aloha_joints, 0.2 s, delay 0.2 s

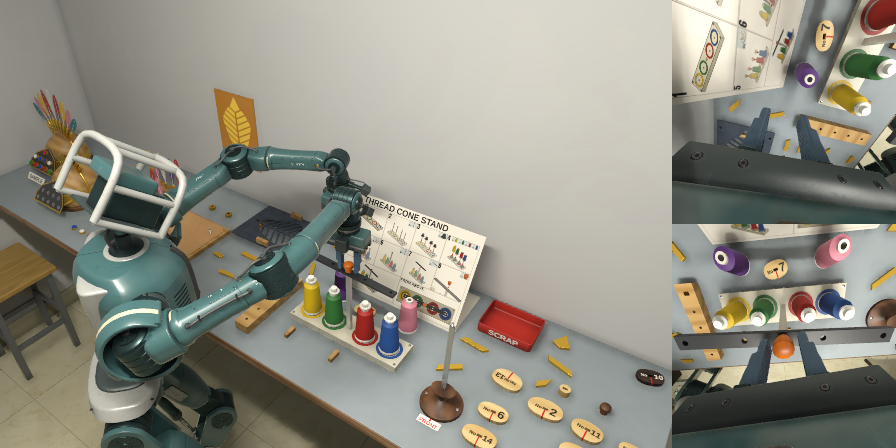R joints 112 -1 -107 49 -63 91 -1, 559 6 262, 2 0 -100, 74 -67 1, 36. L joints 109 28 -104 60 -75 94 -18, 591 227 250, 2 2 -100, -75 -66 -3, 36. Torso joints 409. Base. Camera 262 -1091 1204, 19 79 -58, 97 -25 -2
[1.897, 0.489, -1.811, 1.045, -1.311, 1.639, -0.321, 0.33, 1.947, -0.024, -1.867, 0.852, -1.104, 1.592, -0.012, 0.33, 0.409, 0.000, 0.000, 0.000]

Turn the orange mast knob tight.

[1.896, 0.489, -1.811, 1.046, -1.311, 1.637, -0.321, 0.33, 1.916, -0.014, -1.799, 0.858, -1.172, 1.615, -0.972, 0.33, 0.409, 0.000, 0.000, 0.000]
